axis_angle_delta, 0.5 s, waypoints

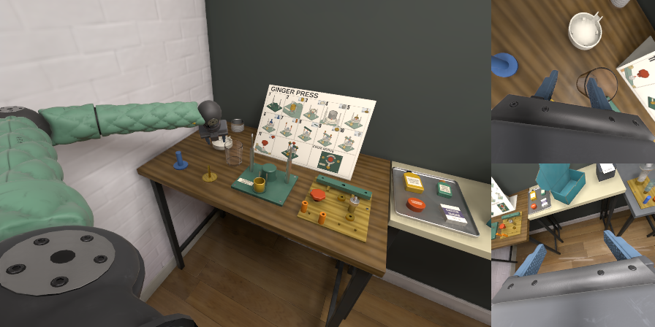R 464 -549 417, 74 20 -65, 21 -98 -6, 110. L 699 728 123, 41 35 -84, 75 -65 9, 56. Base. Head 41 35. Camera 122 58 614, 62 53 -58, 65 -76 0

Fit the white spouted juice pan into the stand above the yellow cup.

right position: 0.0 0.0 0.0; rotation: -0.37 0.93 0.00 0.1
left position: 6.8 8.2 -1.6; rotation: -0.15 0.18 0.97 25.7
base: 0.0 0.0 0.0
